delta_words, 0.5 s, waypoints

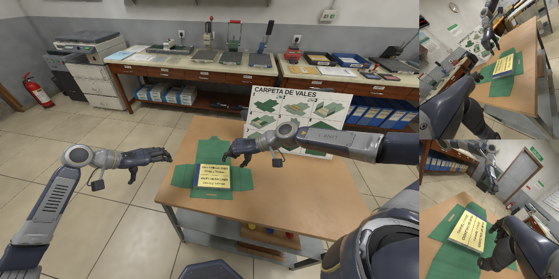R 97 511 382, -24 97 5, -95 -24 20, 41, tips 15 9 124, 15 85 125, 6 44 74, -10 40 66, -21 39 60. L -222 508 333, 21 97 11, -86 24 -46, 96, tips 15 36 107, 21 -130 107, 4 -130 109, -13 -131 105, -31 -125 83. Base. Camera 585, 0 70 71, 100 0 0

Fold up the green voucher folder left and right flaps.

R left 1 tipaway 0 open 1t500499500m500500500r500500500l500500500 L right 0t500500500i500500500m500500500r500500500 B508520388
